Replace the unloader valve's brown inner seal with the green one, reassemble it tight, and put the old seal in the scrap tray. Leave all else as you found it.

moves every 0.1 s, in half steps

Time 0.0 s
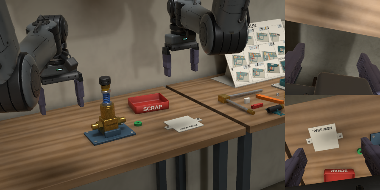C519 R528582551500600500411500455094e543534462 L440586488500600500589500545094e440538397

R500500500500500500464
R499498498500506500500 L495500494
R496496495500516500500 L487500485
R491492489500534500500 L473500468
R486486483500556500500 L458500454
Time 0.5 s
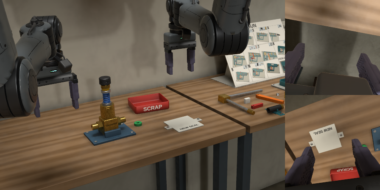C519 R526581550500600501404500473059e543535461 L435585483500600500589500545094e440539394

R480482477500572500500 L458500454
R481478474500584500500 L470500465
R478478471500590500500 L484500482
R474482470499590498500 L495500494
R471488467497590500500
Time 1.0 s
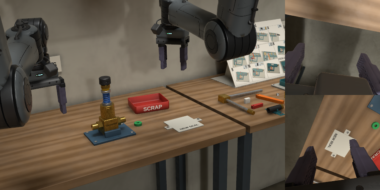C519 R520576542501600500414500552058e546536458 L430585476500600500589500545094e439541387

R470492462500590500500
R469494461500584500500
R471496467498574501500
R479498476498556501500
R487498482500536500500
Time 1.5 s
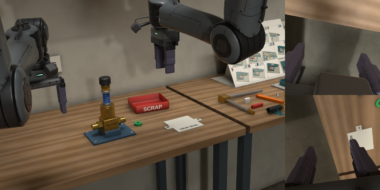C519 R513574533500600500465500594058e550537457 L430585477500600500589500545094e439541387

R492498491500518500500
R496500498500506500500
hold
R500500500
hold
B500498503
B499492512
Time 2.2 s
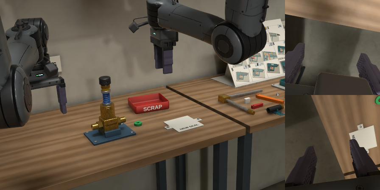C519 R512574533500600500470500595058e551537457 L430585476500600500589500545094e439541387

B499483524
B498474535
B498466546
B498460555
B498455563
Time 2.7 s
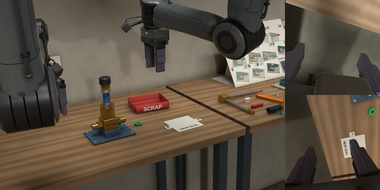C519 R505574539500600500456500590058e554537470 L431586472500600500582500558094e454541385

B498450569
B499447574
B499445576
B499444577
B498446575
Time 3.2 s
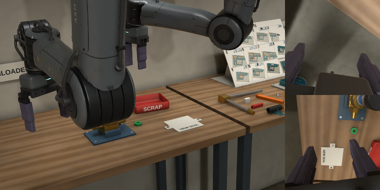C519 R488574549500600500433500574058e554537496 L436585464500600500562500578094e482541386

B498448572
B499451568
B499456562
B499462553
B498469543
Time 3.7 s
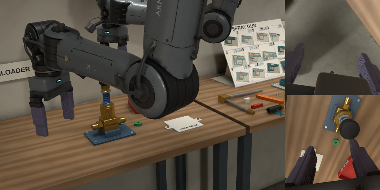C519 R471574554500600500417500555058e548537519 L442585458500600500541500591094e505541394

B498477533
B499485521
B500493509
L499500498
hold
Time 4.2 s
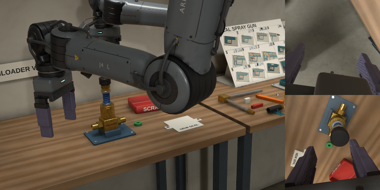C519 R466574554500600500413500549058e546537525 L444585457500600500535500594094e512541398

hold
hold
R497508503
R493518504500498500500
R487532509500496500500
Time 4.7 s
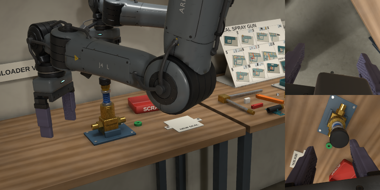C519 R465576555500600500413500549058e545537524 L444586457500600500535500594094e512541398

R484544512
R488546508500498500500
R493542504
R497532503
R498522501501502502460
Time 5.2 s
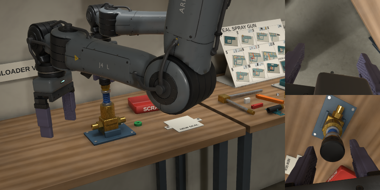C519 R463587557500600500412500547058e541537518 L444586457500600500535500594094e512541398

R500512500500500500460
R500504500500498500460
hold
R500500500500500500460
R500500500500500500461
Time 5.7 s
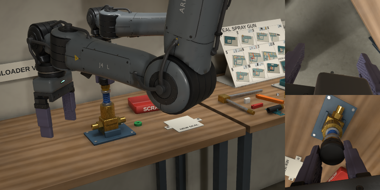C519 R463589557500600500412500547039e540537517 L444586457500600500535500594094e512541398

hold
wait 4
R500492500
R500484500
R500474500
R500464500
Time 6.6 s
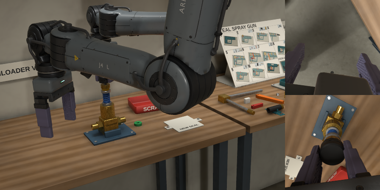C519 R463586557500600500412500547039e541537519 L444585457500600500535500594094e512541398

R500470497
R501470492
R503478473500502500500
R509492450500504500500
R513502426500504500500
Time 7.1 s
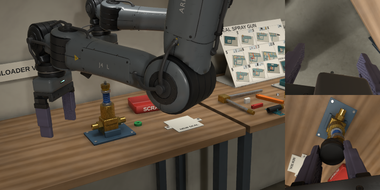C519 R464580551500600500412500548039e544537521 L444586457500600500535500594094e512541398

R515510410500506500500
R514532412500506500500
R511558421499506498500
R508578442499506498500
R506592461500506500500
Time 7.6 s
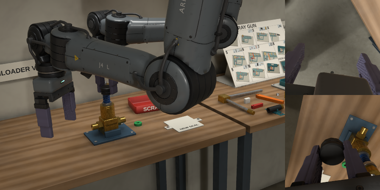C519 R467592529500600500415500553039e551541512 L444586457500600500535500594094e512541398

R505598469
R504600470501504502500
R503598473501506502500
R505596475
R503590479500504500500
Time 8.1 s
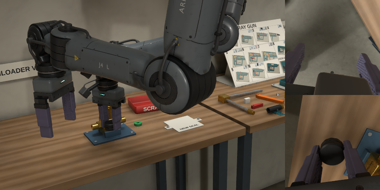C519 R468619522500600500418500557039e547540494 L444586457500600500535500594094e512541398

R503582485e484494485
R501568492e491498505
R502556499e492498512
R498538501500502503500
R498522501501502502520
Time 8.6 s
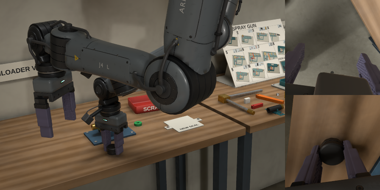C519 R469636519500600500419500558039e543539493 L444586457500600500535500594094e512541398

R500508500500500500500
R500502500
R501502502500498500500
hold
hold
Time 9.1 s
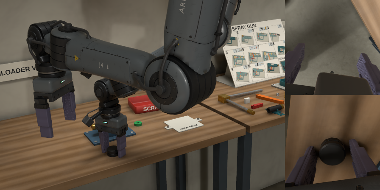C519 R469638519500600500418500558059e542539493 L444586457500600500535500594094e512541398

hold
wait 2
R500488500
R500472500500502500500
R500450503500506500500
R498432507500512500500
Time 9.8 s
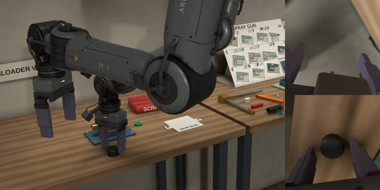C519 R469632520500600500420500559059e545540493 L444586457500600500535500594094e512541398

R497418515502532499500
R497410527503550497500
R493406532502560496500
R495404534502564496500
R493402532502566496500
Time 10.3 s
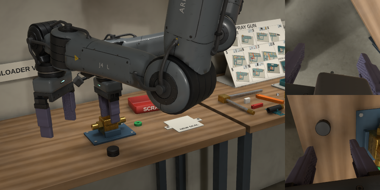C519 R468607526502600502453499588059e546540501 L444586457500600500535500594094e512541398

R493404535502566496500e491488606
R493410543499570496500
R495420555499572496490e483476591
R489440573500572497500e480480560
R487464586500570497500e473482534
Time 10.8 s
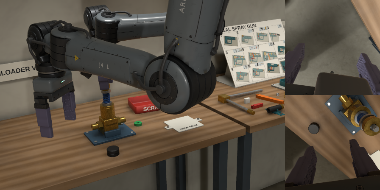C519 R465585540505600500517500599059e543536525 L444586457500600500535500594094e512541398

R488486584499560498500
R489496573500548500500
R491504550500532500500
R494514529500518500500
R498530513503508500500
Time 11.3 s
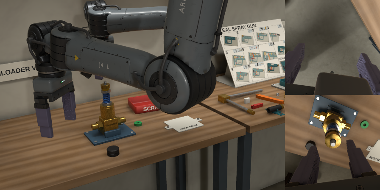C519 R463584556505600496554501584049e535532527 L444586457500600500535500594094e512541398

R500542503503502500500
R500538500500502500500
R500528500500502500460
R501514502501500502460
R502506499500498500460
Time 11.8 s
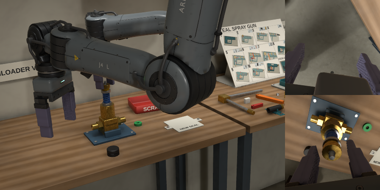C519 R463593556504600497556500583043e532533520 L444586457500600500535500594094e512541398

R500502500500498500460
R500500503502498499469
hold
hold
hold
hold
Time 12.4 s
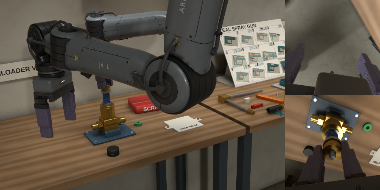C519 R463593556505600497555500584031e531533520 L444586457500600500535500594094e512541398

R500500503501476502500
R500500503501448502500
R500500503501418502500
R500500503500396500500
R500500503500386500500
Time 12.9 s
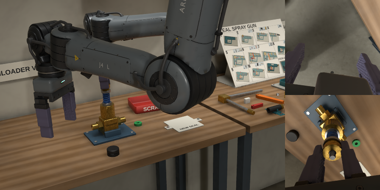C519 R463593556506600500490500600031e535535519 L444586457500600500535500594094e512541398

R500500503501384502500
R501500502501386502500
R501500502500384500500
R501500502500384500500
R501500502500386500500
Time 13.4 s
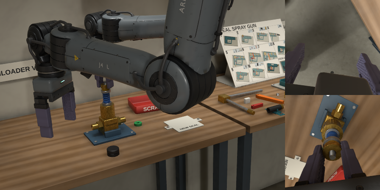C519 R463593556502600505408500538031e542538517 L444586457500600500535500594094e512541398

R501500502500384500500
R501500502500384500500
R501500502500384500500
R501500502498384501500
R501500502498386501500
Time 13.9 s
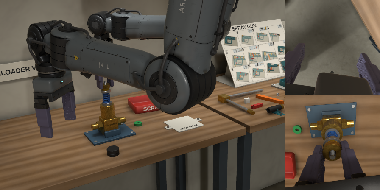C519 R462593556497600504423500436031e545539514 L444586457500600500535500594094e512541398

R501500502500384500500
R501500502500384500500
R503500503500384500500
R503500503500384500500
R503500503500386500500
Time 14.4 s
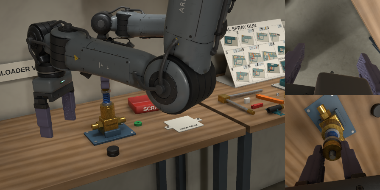C519 R462593556495600499520500402031e542538513 L444586457500600500535500594094e512541398

R503500503500386500500
R503500503500384500500
R503500503500384500500e464482526
R503500503502384499500
R503500503502384499500e474486522
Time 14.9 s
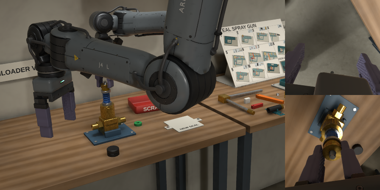C519 R462592556498600495596500472031e533534517 L444586457500600500535500594094e512541398

R501500504502384499500e485490513
R501500504500386500500e491494508
R501500504500386500500e494496508
R501500504501384502500e498498507
R501500504501388502500e501500507
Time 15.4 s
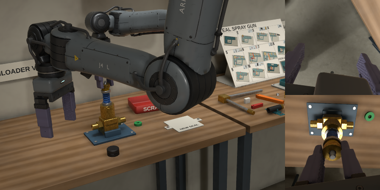C519 R463592556504600496570500571031e530533519 L444586457500600500535500594094e512541398

R501500504500408500500e502500506
R501500504500434500512
R501500504500464500500e505500503
R500500503500486500500
hold
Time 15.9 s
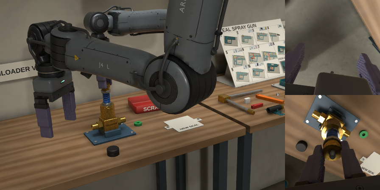C519 R463592556505600498535500594038e531533520 L444586457500600500535500594094e512541398

hold
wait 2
R500500500
hold
hold
R500500500500524500500
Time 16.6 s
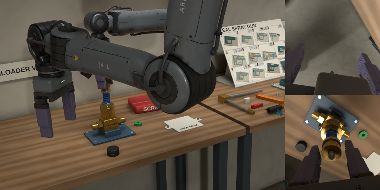C519 R463592557505600498537500593043e531533520 L444586457500600500535500594094e512541398

R500500500500552500500
R502500499500580500500
R500500500500602500500
R500500500502612499500
R500500500502612499500
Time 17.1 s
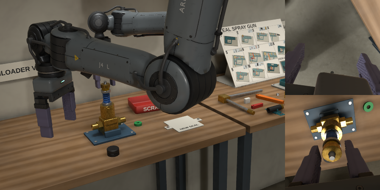C519 R463592557502600495595500531043e534535516 L444586457500600500535500594094e512541398

R500500500501612502500
R500500500501614502500
R500500500500614500500
R499500498500612500500
R499500498502612499500
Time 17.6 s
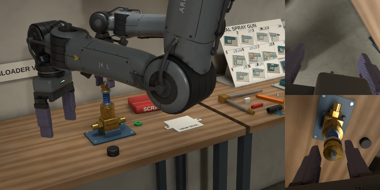C519 R462592556496600496572500431043e540538511 L444586457500600500535500594094e512541398

R502500499502614499500
R501500502500614500500
R500500500500612500500
R499500498500612500500
R500500500500614500500
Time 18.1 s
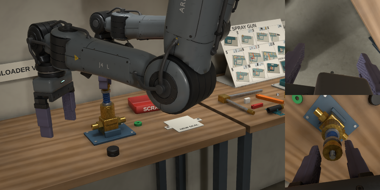C519 R462592556495600501473500404043e544539512 L444586457500600500535500594094e512541398

R501500502500614500500
R498498501500614500500
R497498500500614500500
R500500500500614500500
R500500500499612498500
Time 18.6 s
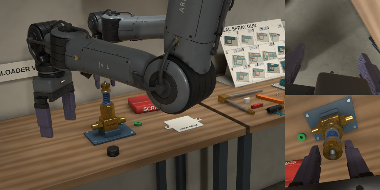C519 R463592556499600505402500479043e543538516 L444586457500600500535500594094e512541398

R500500500499614498500
R500500500500614500500
R500500500500614500500
R500500500500612500500
R500500500502612499500e471486515
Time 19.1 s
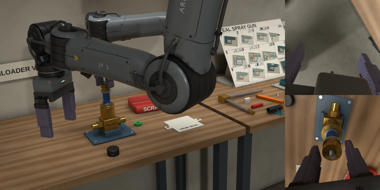C519 R462592556503600504435499576043e534534519 L444586457500600500535500594094e512541398

R500500500499614498500e482490510
R500500500499614498500e491494505
R500500500500614500500e493496501
R500500500500610500500e494498500
R500500500500590500500e499500498
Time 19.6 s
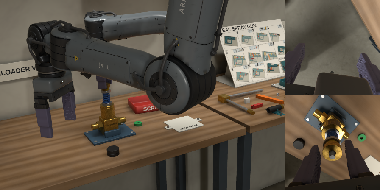C519 R463592556505600498534500594043e531533521 L444586457500600500535500594094e512541398

R500500500500564500460
R500500500500536500460
R500500500500514500460
hold
R500500500502500499460
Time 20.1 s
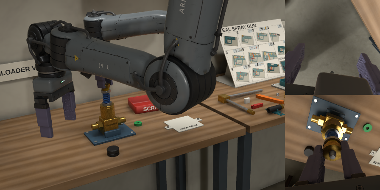C519 R463592556504600497555500584030e530532520 L444586457500600500535500594094e512541398

hold
R501500502500500500500
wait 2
R500500500500476500500
R500500500500448500500
R501500502500418500500
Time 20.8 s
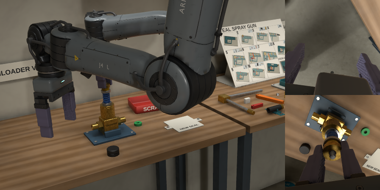C519 R463592556505600498538500592030e532533521 L444586457500600500535500594094e512541398

R501500502500396500500
R501500502500388500500
R501500502500386500500
R501500502500384500500
R501500502500384500500
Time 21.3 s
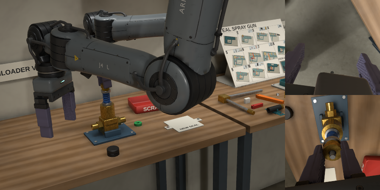C519 R462592556504600503440500580030e539536519 L444586457500600500535500594094e512541398

R501500502500386500500
R501500502500386500500
R501500502500384500500
R501500502498384501500
R501500502498384501500
